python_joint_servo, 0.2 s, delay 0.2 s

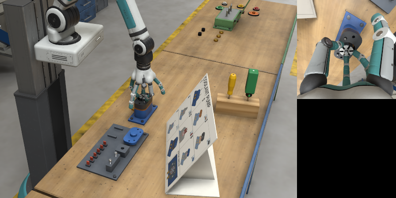R joints 11 26 128 5 26 -160, 457 -65 100, 1 4 -100, -81 59 2, 35, tips 0 -24 146, 89 -29 145, 15 21 146, -16 21 147, -89 -29 145. Torso joints 809. Base. Camera 853 -1444 1020, -22 81 -55, 96 28 3
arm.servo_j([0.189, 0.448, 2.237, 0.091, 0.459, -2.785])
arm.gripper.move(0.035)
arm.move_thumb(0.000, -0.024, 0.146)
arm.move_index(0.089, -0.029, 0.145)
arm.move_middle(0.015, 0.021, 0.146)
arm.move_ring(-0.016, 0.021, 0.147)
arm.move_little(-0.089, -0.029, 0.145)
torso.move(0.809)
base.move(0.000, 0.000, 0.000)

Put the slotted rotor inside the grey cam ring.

arm.servo_j([0.190, 0.446, 2.234, 0.091, 0.463, -2.785])
arm.gripper.move(0.037)
arm.move_thumb(0.000, -0.025, 0.145)
arm.move_middle(0.015, 0.022, 0.146)
arm.move_ring(-0.016, 0.022, 0.147)
